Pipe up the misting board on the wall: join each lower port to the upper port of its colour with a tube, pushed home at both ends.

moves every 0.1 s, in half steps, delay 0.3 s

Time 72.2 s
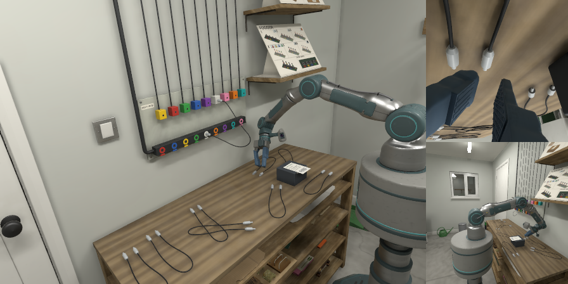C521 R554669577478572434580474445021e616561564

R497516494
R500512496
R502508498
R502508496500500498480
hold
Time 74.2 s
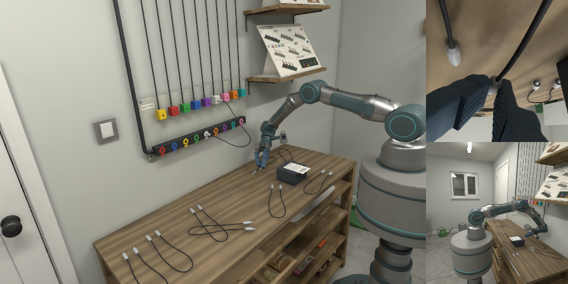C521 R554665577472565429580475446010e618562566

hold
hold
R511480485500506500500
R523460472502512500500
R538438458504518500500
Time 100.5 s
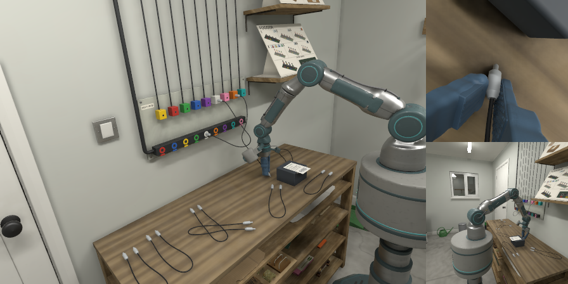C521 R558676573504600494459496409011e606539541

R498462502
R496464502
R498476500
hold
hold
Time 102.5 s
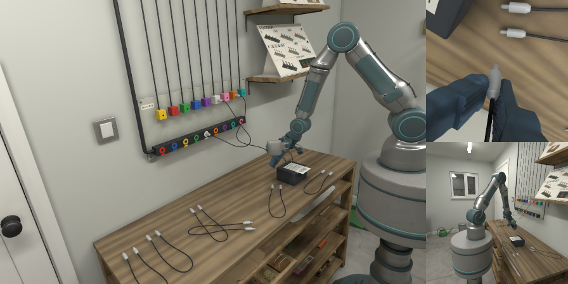C521 R560646542451582531453504412010e623504510

R476460476523504534500
R468464483523504534500
R461466490521502534500
R455468496521502534500
R448468505523504534500
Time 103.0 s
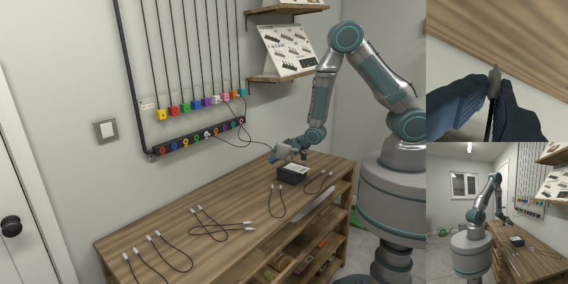C521 R555636535432557547448508415010e617506501

R441472512524504536500
R436474520524504536500
R432476527523504534500
R431476531523504534500
R431476531523502534500
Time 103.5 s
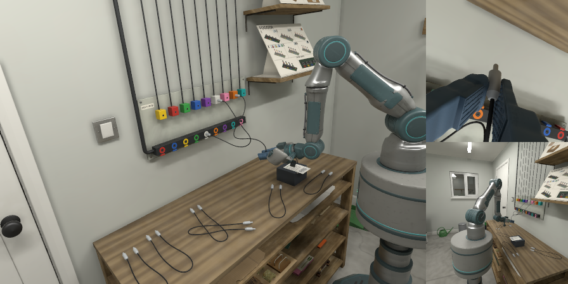C521 R541629536422525557443508418010e603519498

R435476530523502534500
R439474530521504534500
R445472529521504534500
R447470529523502534500
R443460532523502534500
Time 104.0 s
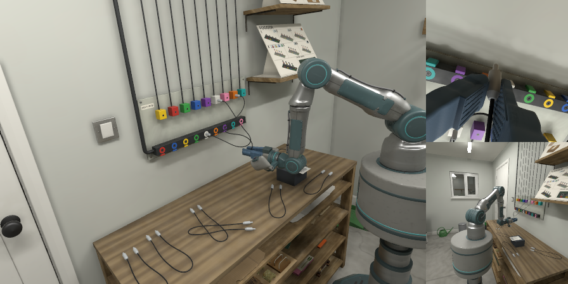C521 R523624544421490561438506422010e591537502

R439452538521502534500
R444440540521504534500
R453434539521504532500
R469440531518502524500
R482454520514500517500
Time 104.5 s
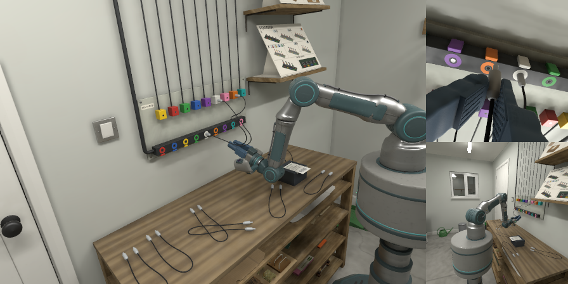C521 R507614553432456558435502424010e585554508

R495474511507500509500
R500488504
hold
hold
hold
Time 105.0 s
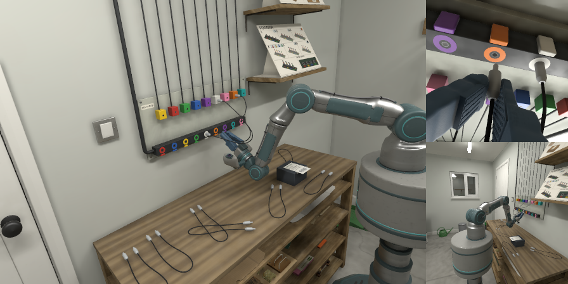C521 R502605557440441554433500425010e584559512

R497488506
R489480515
R484476522
R484482522
R484490522
R486494521
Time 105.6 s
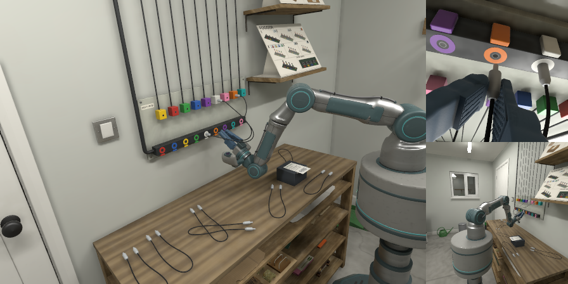C521 R500602560440441554433500426010e584558513

R490496517
R493496511
R495496509
R495498507500498500500
R497498506
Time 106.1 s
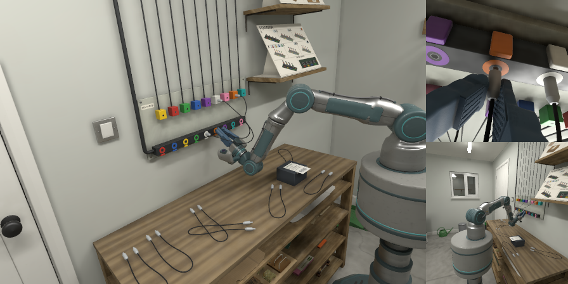C521 R496601564440441554433500426010e585559515

hold
hold
R495496509498504500500
R491494513498508500500
R486492517
R482488524500502498500
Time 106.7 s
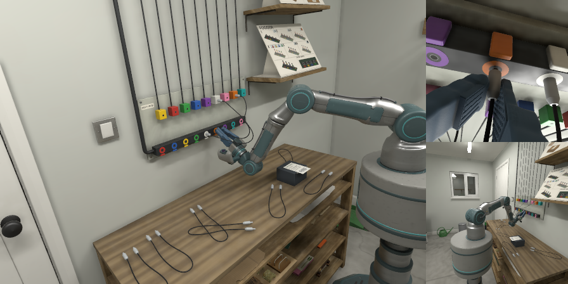C521 R496602564440441554433500425010e584560515

R479486528
R477486528
R475484531
R477486528
R487492515
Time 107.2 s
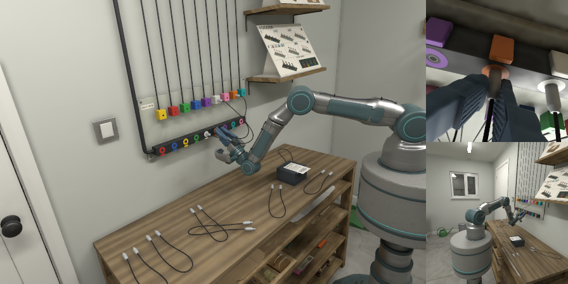C521 R495601565442442556430501429010e584562515

R500498504
R502498502
hold
hold
R500498504498500500516
